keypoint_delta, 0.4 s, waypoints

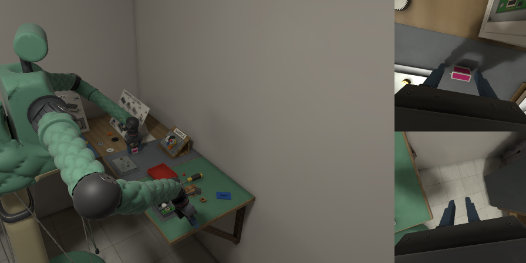R 30 1001 955, 45 89 -7, 51 -33 -80, 25. L -383 1156 1758, 0 100 0, 82 0 57, 70. Base. Camera 1177, 2 49 87, 100 -4 0

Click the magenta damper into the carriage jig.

R500500501503499496498502503 L500502498467500477533500523 B500500500
